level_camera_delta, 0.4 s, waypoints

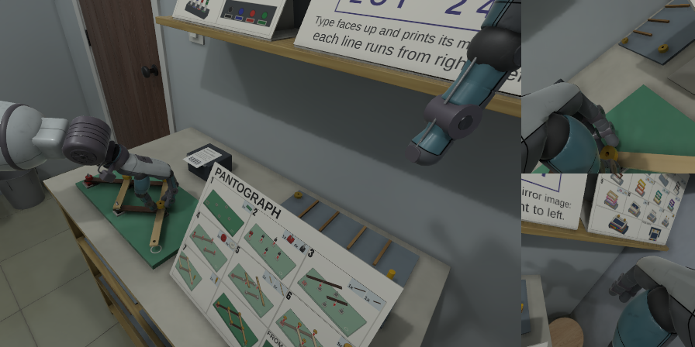R 192 87 173, 0 100 -1, 100 0 7, 119, tips 21 -14 152, 30 130 154, 6 130 155. L -254 540 598, 0 100 0, -77 0 -64, 16, tips 20 -41 153, 34 -76 154, 9 -78 154. Base. Camera 609, 3 58 81, 100 -6 0

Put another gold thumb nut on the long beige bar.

R500500500t500500500 L499501501499563499485t501488496i499505499m500506498 B500500500
